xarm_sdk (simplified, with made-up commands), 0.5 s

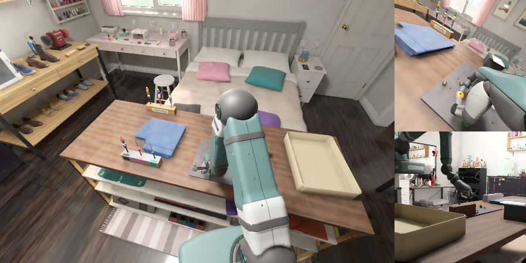R 500 60 864, 8 25 -96, 97 -26 1, 3, tips 18 33 106, 18 59 108, 7 44 65. Base. Head -8 47. Camera -7 161 1677, 69 -10 -72, -14 -99 0
arm.set_servo_cartesian([499.9, 59.6, 863.7, 179.3, -15.3, 75.2])
arm.set_gripper_position(29)
arm.move_thumb(18.1, 32.8, 106.3)
arm.move_index(18.2, 58.5, 108.2)
arm.move_middle(6.5, 43.5, 65.0)
base.move(0.0, 0.0, 0.0)
head.move(-8.1, 46.6)

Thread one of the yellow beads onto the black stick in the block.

arm.set_servo_cartesian([535.7, 150.6, 941.3, 179.3, -15.5, 84.9])
arm.set_gripper_position(0)
arm.move_thumb(17.9, 35.3, 104.6)
arm.move_index(19.3, 51.7, 105.4)
arm.move_middle(6.5, 45.3, 63.1)
base.move(0.1, -0.1, 0.0)
